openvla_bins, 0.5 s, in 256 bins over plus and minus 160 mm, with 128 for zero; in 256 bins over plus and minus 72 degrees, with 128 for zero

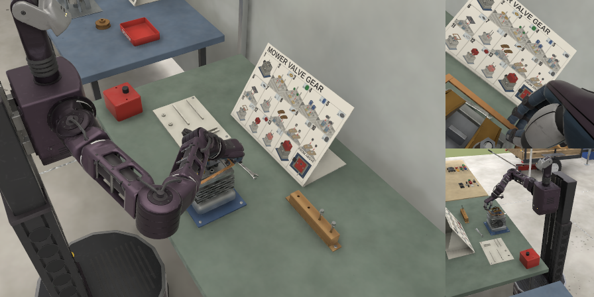R 23 35 1276, 6 59 81, 84 -47 28, 3, tips 13 31 104, 20 46 106, 6 47 105, -9 36 47, -18 35 43. Base. Camera 1080, 1 -71 -70

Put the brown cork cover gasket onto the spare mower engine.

127 134 133 128 127 126 0 128 128 128 128 128 128 128 128 128 128 128 128 128 128 128 128 128 128
